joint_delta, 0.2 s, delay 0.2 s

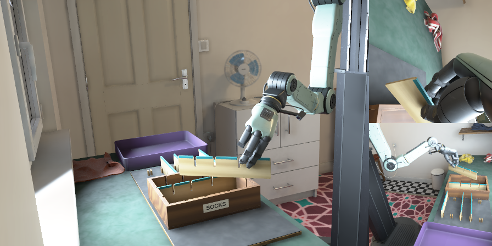R joints -31 4 111 -6 -66 -34, 572 264 170, 44 -23 -87, 55 83 6, 0, tips 19 46 148, 31 64 150, 8 65 149, -14 51 67. Torso joints 729. Base. Camera 1030 1131 525, -29 -93 -23, -95 32 -7

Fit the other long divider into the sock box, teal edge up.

R619506489733485218500t501511496i498495498m499494497r500500500 B500500500
